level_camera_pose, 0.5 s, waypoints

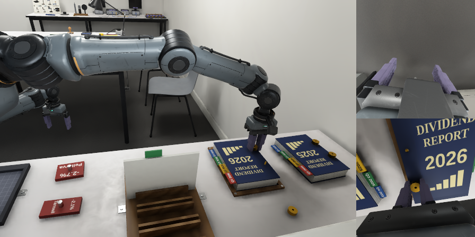R 312 505 660, 0 100 0, -98 0 -20, 23. L -600 676 993, 0 100 0, 100 0 -5, 94. Base. Camera 1310, 3 52 86, 100 -5 0
R578626415500600500402500480023 L350669498500600500600500495094 B500500500

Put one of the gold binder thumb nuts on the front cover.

R578626415500600500441500581000
